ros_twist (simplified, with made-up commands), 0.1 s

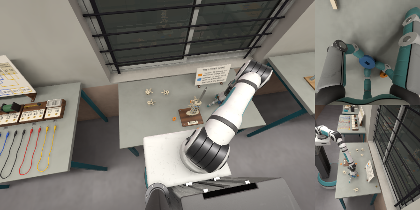R 462 -440 -1, 0 0 -100, 98 -20 0, 38, tips 0 -27 132, 109 -35 133, 16 22 132, -16 22 132, -107 -35 134. Base. Camera 6 174 981, 47 -8 -88, -16 -99 0

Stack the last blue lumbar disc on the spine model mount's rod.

twist: {linear: {x: 0.000, y: 0.000, z: 0.000}, angular: {x: 0.00, y: 0.00, z: 0.00}}
gripper: {position: 0.023}
thumb: {thumb_x: 0.000, thumb_y: 0.000, thumb_z: 0.000}
index: {index_x: 0.000, index_y: 0.000, index_z: 0.000}
middle: {middle_x: 0.000, middle_y: 0.000, middle_z: 0.000}
ring: {ring_x: 0.000, ring_y: 0.000, ring_z: 0.000}
little: {little_x: 0.000, little_y: 0.000, little_z: 0.000}
cmd_vel: {linear: {x: 0.000, y: 0.000}, angular: {z: 0.00}}
